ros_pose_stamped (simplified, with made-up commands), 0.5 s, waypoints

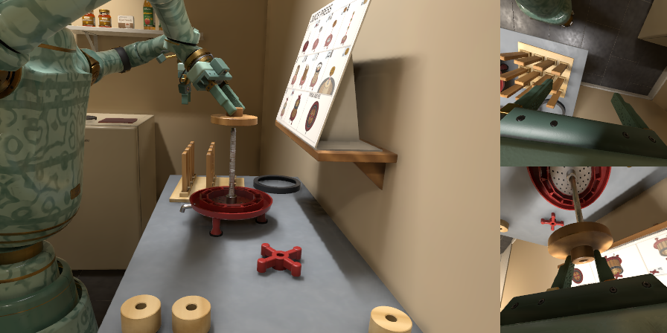R 533 -13 289, 61 -34 -72, 48 88 0, 37. L 389 426 276, 0 0 -100, 0 100 0, 110. Base. Camera 486 -851 362, 10 96 -24, 99 -10 4
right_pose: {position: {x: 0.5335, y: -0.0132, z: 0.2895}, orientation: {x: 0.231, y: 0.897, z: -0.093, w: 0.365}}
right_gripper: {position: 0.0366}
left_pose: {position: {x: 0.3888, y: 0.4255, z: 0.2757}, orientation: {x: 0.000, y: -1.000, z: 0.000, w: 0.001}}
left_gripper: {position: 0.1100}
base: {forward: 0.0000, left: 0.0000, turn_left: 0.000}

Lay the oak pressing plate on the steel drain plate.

right_pose: {position: {x: 0.5322, y: -0.0055, z: 0.2865}, orientation: {x: 0.223, y: 0.899, z: -0.085, w: 0.367}}
right_gripper: {position: 0.0263}
left_pose: {position: {x: 0.3888, y: 0.4250, z: 0.2760}, orientation: {x: 0.000, y: -1.000, z: 0.000, w: 0.000}}
base: {forward: 0.0001, left: 0.0001, turn_left: 0.000}
